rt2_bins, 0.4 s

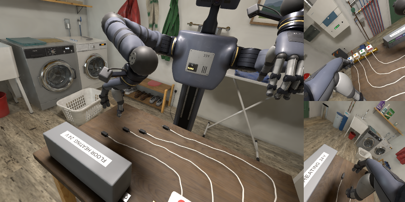R 556 -229 172, 2 -3 -100, -32 -95 3, 56, tips 15 11 124, 23 81 125, 6 83 125, -10 40 66, -22 39 60. L 456 197 340, 0 0 -100, -100 0 0, 96, tips 15 12 123, 21 -106 124, 4 -106 125, -13 -107 122, -28 -104 102. Base. Camera 910 24 459, -83 -26 -50, -36 93 11

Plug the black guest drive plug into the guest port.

0 121 115 109 125 122 39 139 128 132 128 128 125 128 129 123 128 128 128 128 128 128 128 128 128 128 128 128 128 0 128 128 128 128 128 128 128 128 128 128 128 128 128 128 128 128 128 128
